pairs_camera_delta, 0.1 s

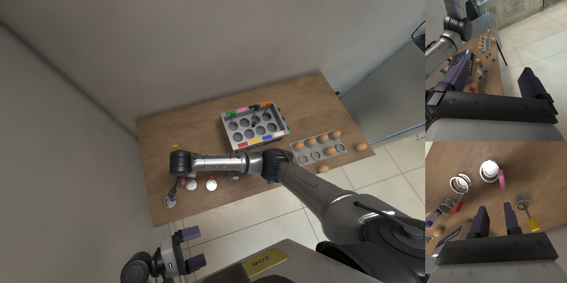R -108 132 730, 0 34 94, -98 -19 7, 30. L -42 318 512, 94 -20 26, 15 96 23, 94. Base. Camera 901, 0 -34 -94

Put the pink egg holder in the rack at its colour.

R: position x=-22 y=+29 z=-4 rotation rx=-0.5 ry=-0.9 rz=-2.4 | L: position x=+0 y=+0 z=+0
